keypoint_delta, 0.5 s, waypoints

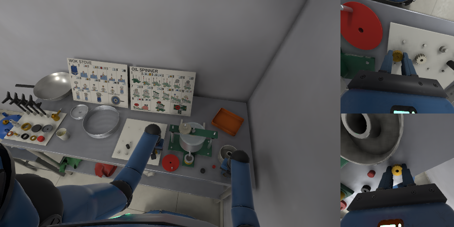R 307 937 271, 0 100 0, 84 0 -54, 27. L -84 917 394, -1 100 0, -99 -1 17, 27. Base. Camera 951, 0 81 59, 100 0 0

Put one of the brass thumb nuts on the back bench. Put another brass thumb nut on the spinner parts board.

R500501500522500485477500513 L500508500526500495474500505 B500500500
